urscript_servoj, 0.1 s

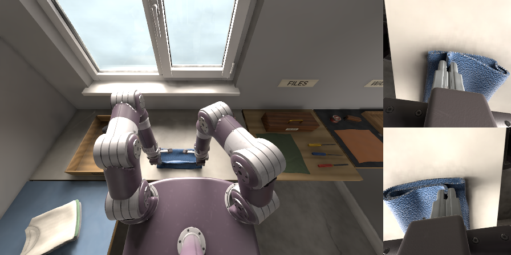R joints -30 26 55 97 4 2 116, 300 -50 838, 0 0 -100, -100 0 0, 4. L joints 5 40 32 119 -1 -12 86, 305 208 840, 0 0 -100, 100 0 0, 5. Torso joints 775. Base. Head 0 55. Camera 14 1 1640, 57 0 -82, 0 -100 0
servoj([-0.5213, 0.4543, 0.9569, 1.6954, 0.0700, 0.0351, 2.0228]) # right
rq_move(244) # right
servoj([0.0800, 0.6970, 0.5579, 2.0856, -0.0108, -0.2015, 1.4969]) # left
rq_move(243) # left
set_torso([0.775])
set_base([0.000, 0.000, 0.0000])
set_head([-0.0003, 0.9584])

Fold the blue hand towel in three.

servoj([-0.5217, 0.4551, 0.9580, 1.6937, 0.0717, 0.0354, 2.0214]) # right
rq_move(251) # right
servoj([0.0734, 0.6992, 0.5593, 2.0841, 0.0097, -0.2032, 1.4832]) # left
rq_move(255) # left
